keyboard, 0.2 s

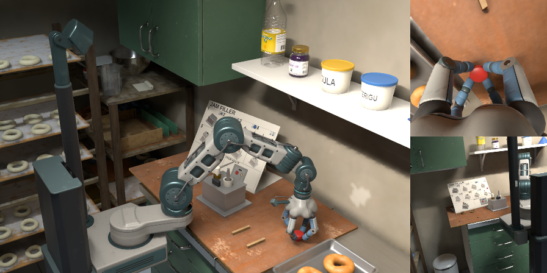R 332 1072 1427, 0 100 0, 66 0 76, 34, tips 0 -27 156, 26 0 157, 0 26 156, -26 0 157. Base. Camera 1117, 0 43 90, 100 0 0

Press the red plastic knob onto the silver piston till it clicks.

> a6 r25 w6 q1 x15
